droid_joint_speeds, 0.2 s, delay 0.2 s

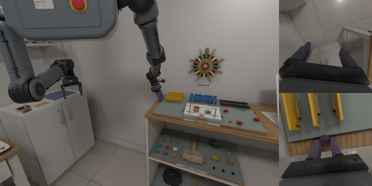R joints 34 20 -18 34 -23 -76 -36, 516 -454 22, -19 -36 -91, -87 50 -2, 32. L joints -11 -4 -2 115 -16 -105 46, 359 200 148, 0 0 -100, -50 87 0, 94. Torso joints 615. Base. Camera -558 -183 456, 94 -8 -33, -9 -99 -4

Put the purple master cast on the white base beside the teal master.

[-0.30, -0.06, 0.97, 0.86, -0.40, -0.78, 0.32, 1.00, 0.00, 0.00, 0.00, 0.00, 0.00, 0.00, 0.00, 0.00, 0.000, 0.000, 0.000, 0.00]
